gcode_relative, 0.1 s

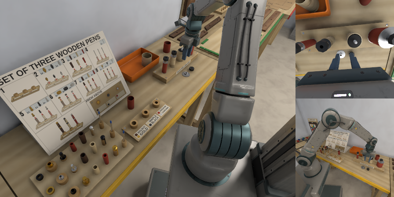R 185 -535 954, 0 0 -100, -44 -90 0, 32. Base. Camera 217 312 1495, 12 -67 -73, -97 -23 5

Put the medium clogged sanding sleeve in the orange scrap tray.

G91 G1 X7.0 Y-11.9 Z14.0 A0.0 B0.0 C0.0 S53.8
